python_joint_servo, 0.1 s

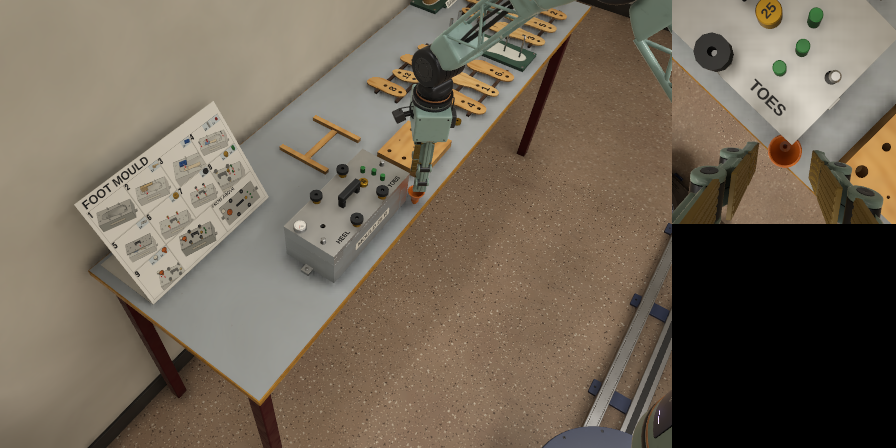R joints 15 52 93 1 36 -52, 847 -220 114, -1 1 -100, 58 -81 -1, 59. Torso joints 204. Base. Camera 431 728 1187, 36 -50 -79, -81 -59 1
arm.servo_j([0.267, 0.916, 1.615, 0.019, 0.621, -0.904])
arm.gripper.move(0.059)
torso.move(0.204)
base.move(0.000, 0.000, 0.000)

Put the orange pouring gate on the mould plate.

arm.servo_j([0.264, 0.937, 1.621, 0.004, 0.585, -0.888])
